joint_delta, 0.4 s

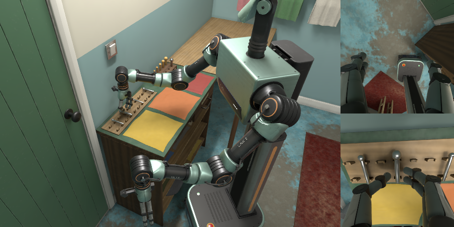R joints 28 25 75 22 -104 124, 550 -417 864, 1 0 -100, -64 -76 -1, 26, tips 0 -22 145, 12 21 146, -12 21 146. L joints 28 0 88 0 -115 90, 545 237 894, 0 0 -100, 0 -100 0, 126, tips 0 75 145, 12 -74 147, -12 -74 147. Torso joints 741. Base. Camera 581 764 1828, -19 -73 -66, -97 24 1

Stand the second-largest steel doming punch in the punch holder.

R507492490485494502499t500500500i500500500m500500500 B500500500
